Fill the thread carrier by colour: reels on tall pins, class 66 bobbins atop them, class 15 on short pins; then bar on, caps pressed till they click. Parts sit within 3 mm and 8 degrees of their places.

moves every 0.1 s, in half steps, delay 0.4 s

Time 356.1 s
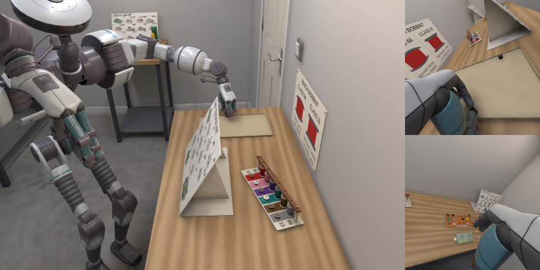C532 R424596396500600500577500436119t521486652i530630654m506630655e316608382 L524707629503600495455506589000t524458633i527428636m509446587e412632699

L526480406500510500500e575482488
L526482404500510500500e580484482
L526484404500510500500m500499498e580484480
L524486404498510501500e582482475
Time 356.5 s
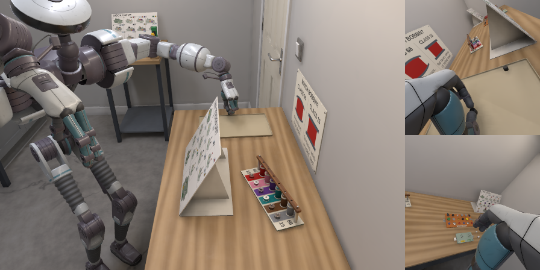C532 R424596396500600500577500436119t521486652i530630654m506630655e315608382 L526700619503600495458506591000t524458634i527428636m509446583e417631699

L524486404498510501500e583480471
L524486404499510498500e584474467
L524486404499510498500e585472462
L523484402500512500500e586470458
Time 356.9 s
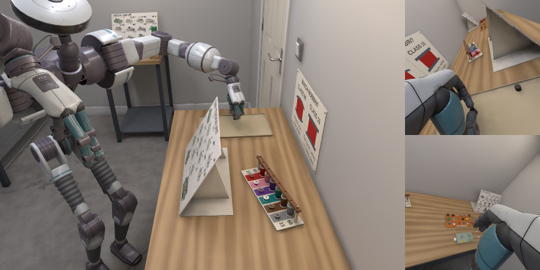C532 R424596396500600500577500436119t521486652i530630654m506630655e316608382 L532696597502600495465505594000t524458634i527428636m509445580e435626695

L521484403498512501500e584472452
L522484405498512499500
L520484405499512498500
L520482405500510500500
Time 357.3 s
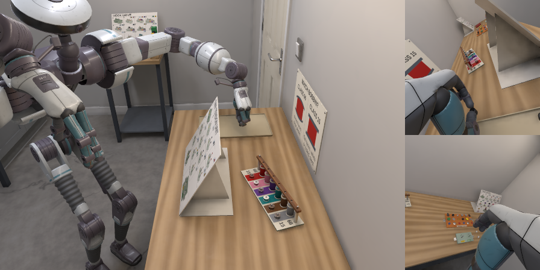C532 R424596396500600500577500436119t521486652i530630654m506630655e316608382 L537692574501600495474505596001t524458634i527428636m509445579e459619685

L520482405500512500500
L520482405498512499500
L519480404498512499500
L518480406499512498500
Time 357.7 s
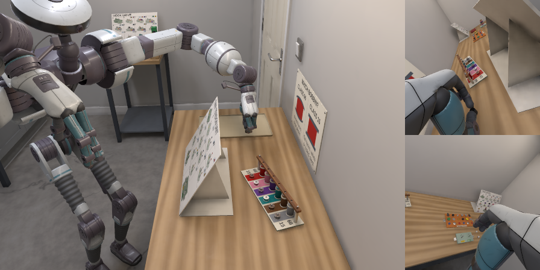C532 R424596396500600500577500436119t521486652i530630654m506630655e316608382 L542688553501600495483505598001t524458634i527428636m509445579e477611672

L516482406500514500500e562466423
L513488411500514500500e555468421
L512498422499510498500e545480428
L508516440499508498500e534492443
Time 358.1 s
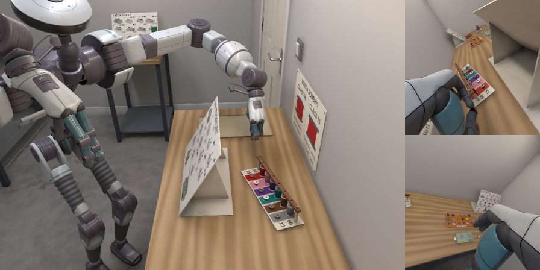C532 R424596396500600500577500436119t521486652i530630654m506630655e316608382 L545685534500600494491506599001t524458634i527428636m509445579e488606660

L505524464498506499500
L502524485
L502520499
L501508502500500500500
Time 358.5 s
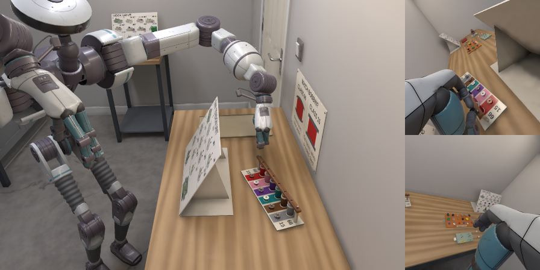C532 R424596395500600500577500436119t521486652i530630654m506630655e316608382 L548684516500600495500505600001t524458634i527428636m509445579e500600643

L498502501
hold
hold
hold
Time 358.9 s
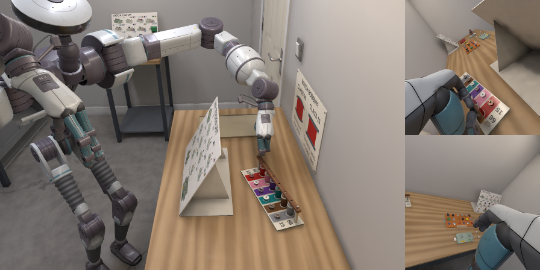C532 R424596396500600500577500436119t521486652i530630654m506630655e316608382 L549688513500600494502506600001t524458634i527428636m509445579e503601637

L499502502
L498504501
L498508501
L500508500
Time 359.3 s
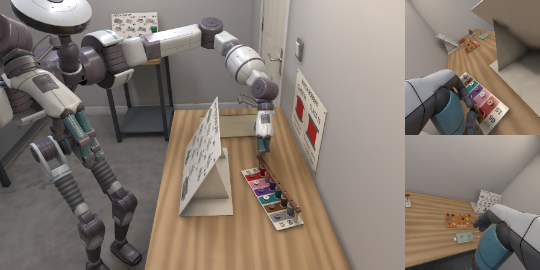C532 R424596396500600500577500436119t521486652i530630654m506630655e316608382 L548688512500600494502506600001t524458634i527428636m509445579e503601637

L500508500
L500508500
L500506500
L500504500
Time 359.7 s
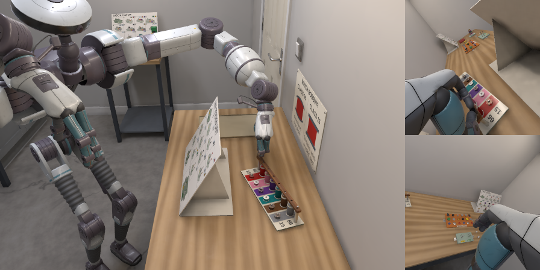C532 R424596396500600500577500436119t521486652i530630654m506630655e316608382 L548690513500600494502506600001t524458634i527428636m509445579e503601637

hold
hold
hold
L500504500t502493497i502507496
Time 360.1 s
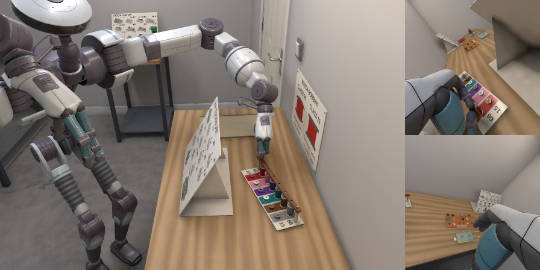C532 R424596396500600500577500436119t521486652i530630654m506630655e316608382 L548691513500600494502506600001t524458634i527428636m509445579e503602637

L500508500t502489496i502510494
L500510500t502489495i502511494m500499500
L498514501
L500520500m500499499
L498522501
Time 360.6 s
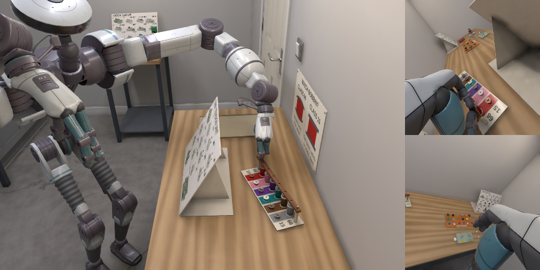C532 R424596396500600500577500436119t521486652i530630654m506630655e316608382 L548691513500600494502506600001t524458634i527429636m509445579e504602637

L502502499500500500500
L500500500
hold
hold
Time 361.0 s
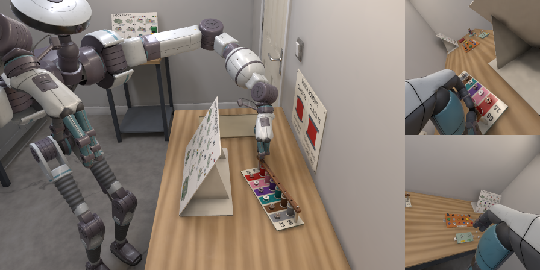C532 R424596396501600500577500436119t521486652i530630654m506630655e316608382 L548692513500600494502506600002t524458633i527429635m509444579e504602637

hold
hold
Lt501491496i501508496
L498502501t500497499i500503499
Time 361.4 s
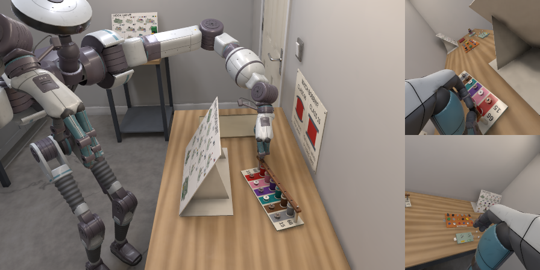C532 R424596396500600500577500436119t521486652i530630654m506630655e316608382 L548692513500600494502506600001t524458633i527429636m509444578e503602637

Lt500501500i500499500
hold
Lt500502500i500498500
hold
Lt500504500i499496500
Li499495500m500501504
Lt501501500m500501507
Lm500500507
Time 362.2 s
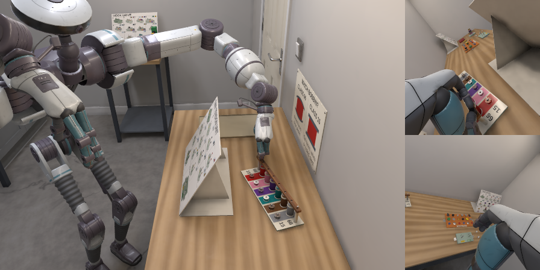C532 R424596396500600500577500436119t521486652i530630654m506630655e316608382 L548692513500600494502506600004t523460633i527427636m509444578e503603637

L500498500m500500508
L500486500t500499500i500500499m500500507
L499472504m500501506
L496466530500498500500
